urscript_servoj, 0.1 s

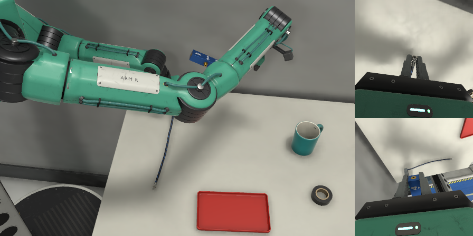R joints 67 34 -61 54 85 -107 64, 685 -329 268, -35 23 -91, -69 -72 8, 25. L joints 32 -7 -55 66 18 -73 99, 571 -148 43, 23 -21 -95, 68 -66 31, 12. Torso joints 888. Camera -45 -996 1214, 38 52 -77, 79 -61 -1
servoj([1.1732, 0.5853, -1.0717, 0.9422, 1.4838, -1.8604, 1.1101]) # right
rq_move(198) # right
servoj([0.5498, -0.1204, -0.9560, 1.1589, 0.3206, -1.2713, 1.7245]) # left
rq_move(227) # left
set_torso([0.888])

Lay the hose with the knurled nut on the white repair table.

servoj([1.1744, 0.5838, -1.0705, 0.9367, 1.4873, -1.8645, 1.1072]) # right
rq_move(255) # right
servoj([0.5472, -0.1216, -0.9545, 1.1368, 0.3217, -1.2499, 1.7167]) # left
rq_move(255) # left
